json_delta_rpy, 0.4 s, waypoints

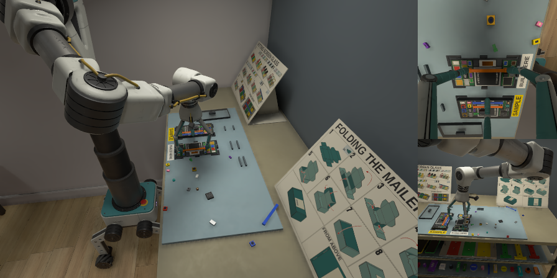R 409 -171 35, 1 14 -99, -86 50 7, 101, tips 0 -58 199, 51 30 199, -46 27 200. Base. Camera 411 -925 633, 6 79 -61, 99 -11 -4

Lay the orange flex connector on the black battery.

{"arm": {"position": {"x": 0.1, "y": -0.3, "z": -0.9}, "grip": 0.60, "thumb": {"thumb_x": 0.0, "thumb_y": -2.1, "thumb_z": 0.0}, "index": {"index_x": 1.1, "index_y": 1.0, "index_z": 0.0}, "middle": {"middle_x": -2.1, "middle_y": 1.0, "middle_z": 0.0}}, "base": {"forward": -0.1, "left": 0.2, "turn_left": 0.0}}
